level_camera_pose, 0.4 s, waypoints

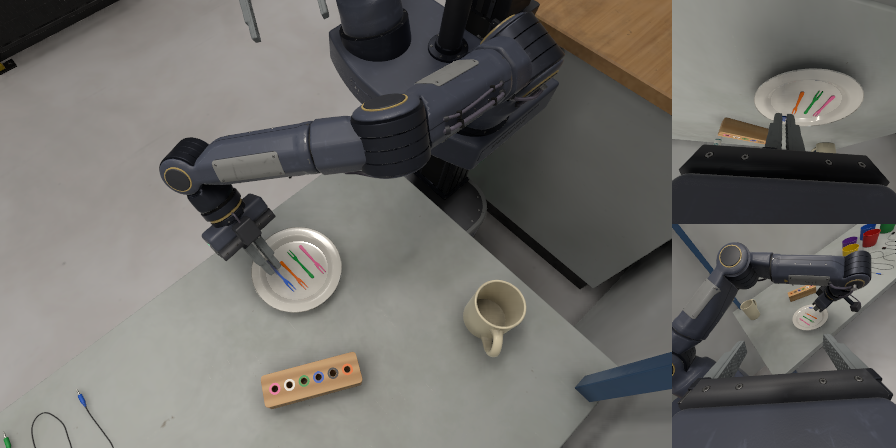R -96 487 614, 23 46 -86, -96 24 -13, 110. L -144 721 279, 45 78 -43, 69 0 73, 5. Camera 1625, -3 89 45, 100 4 0
R476622404523546414404524487110 L464680320545578457569500573005

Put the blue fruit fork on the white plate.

L464686320551571451569500572000
